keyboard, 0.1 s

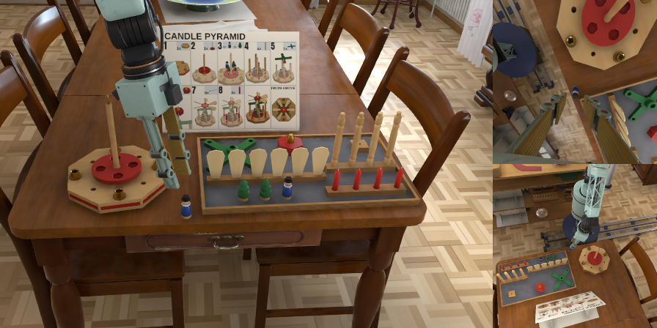R -132 659 913, 23 97 -10, 36 1 93, 46. Base. Camera 1544, 2 57 82, 100 -4 0

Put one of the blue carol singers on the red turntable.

> d3 f7
